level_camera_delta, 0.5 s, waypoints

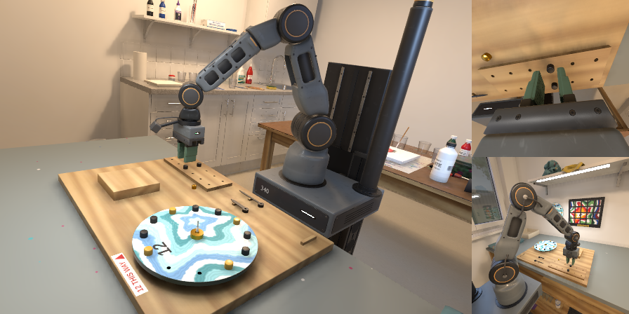R -111 321 862, 0 100 0, -65 0 76, 26. Base. Camera 393, 4 33 94, 99 -12 0

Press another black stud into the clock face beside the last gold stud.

R500510500500500500500 B500500500
